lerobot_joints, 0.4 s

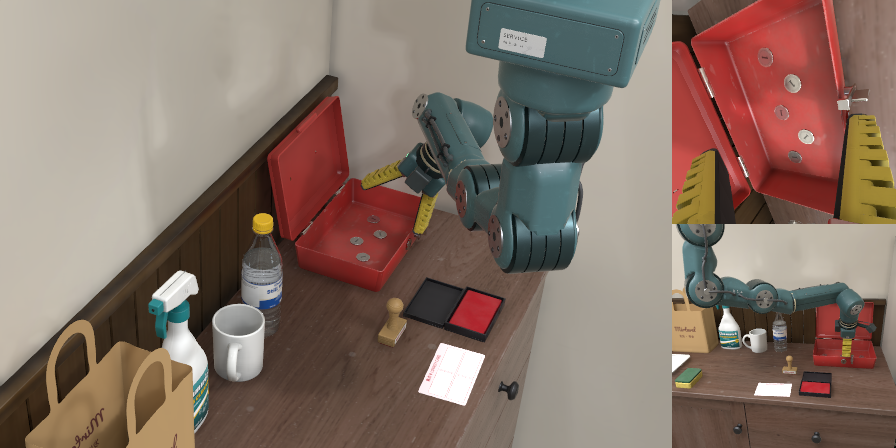R joints -33 -6 67 30 25 -74 32, 391 308 894, 1 50 -86, -3 -86 -50, 92. Torso joints 394. Base. Camera -1184 -191 1995, 77 29 -57, 39 -92 5
{"j1.pos": -33.4, "j2.pos": -5.8, "j3.pos": 66.6, "j4.pos": 30.3, "j5.pos": 25.5, "j6.pos": -74.5, "j7.pos": 31.7, "grip.pos": 100, "t1.pos": 393.8, "forward.pos": 0.0, "left.pos": 0.0, "turn_left.pos": 0.0}

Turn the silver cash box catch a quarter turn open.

{"j1.pos": -32.6, "j2.pos": -2.1, "j3.pos": 63.4, "j4.pos": 28.4, "j5.pos": 25.8, "j6.pos": -73.4, "j7.pos": 30.4, "grip.pos": 100, "t1.pos": 393.8, "forward.pos": -0.2, "left.pos": 0.0, "turn_left.pos": 0.0}
